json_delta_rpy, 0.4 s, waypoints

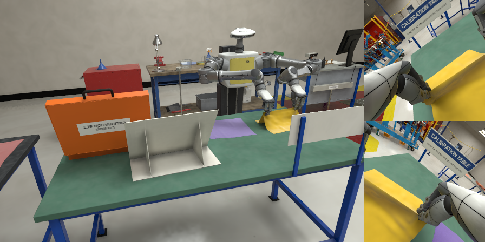R 727 -105 95, 1 0 -100, 100 9 1, 0, tips 17 40 135, 28 50 134, 7 53 135, -11 47 60. L 701 112 95, 1 -1 -100, -100 -9 -1, 0, tips 17 -42 135, 25 -53 135, 6 -51 135, -11 -46 60. Base. Camera 1977 -887 630, -91 17 -38, 21 98 -5

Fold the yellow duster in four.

{"right": {"position": {"x": -46.5, "y": -23.7, "z": 56.7}, "rotation": {"roll": 0.3, "pitch": 0.5, "yaw": 6.6}, "thumb": {"thumb_x": 3.8, "thumb_y": 32.7, "thumb_z": -14.7}, "index": {"index_x": -6.6, "index_y": -12.0, "index_z": -5.2}, "middle": {"middle_x": -1.7, "middle_y": -13.5, "middle_z": -8.1}, "ring": {"ring_x": 0.0, "ring_y": -0.6, "ring_z": 0.4}}, "left": {"position": {"x": -81.0, "y": -35.4, "z": 55.2}, "rotation": {"roll": 0.4, "pitch": 0.4, "yaw": 6.6}, "thumb": {"thumb_x": 3.7, "thumb_y": -31.4, "thumb_z": -14.1}, "index": {"index_x": -4.4, "index_y": 16.5, "index_z": -7.9}, "middle": {"middle_x": -1.0, "middle_y": 14.2, "middle_z": -8.5}, "ring": {"ring_x": 0.0, "ring_y": 0.1, "ring_z": 0.3}}, "base": {"forward": 0.0, "left": 0.1, "turn_left": 0.0}}
